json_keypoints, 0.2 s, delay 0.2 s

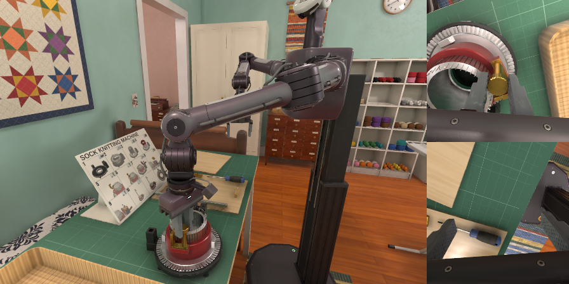R 324 -180 217, 0 0 -100, -98 -17 0, 110. L 518 516 158, 0 0 -100, 60 80 0, 25. Base. Camera 422 986 560, 4 -95 -32, -100 -4 0
{"right": {"points": [323.9, -180.4, 337.1, 387.8, -168.5, 217.1, 259.8, -191.2, 217.1]}, "left": {"points": [518.6, 516.1, 277.9, 531.8, 534.1, 157.8, 505.0, 498.1, 157.9]}, "base": [0.0, 0.0, 0.000]}

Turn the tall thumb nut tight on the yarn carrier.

{"right": {"points": [324.0, -180.8, 337.1, 387.9, -168.9, 217.1, 259.9, -191.6, 217.1]}, "left": {"points": [519.2, 514.7, 277.8, 528.9, 514.8, 157.8, 508.9, 514.7, 157.8]}, "base": [0.1, 0.0, 0.000]}
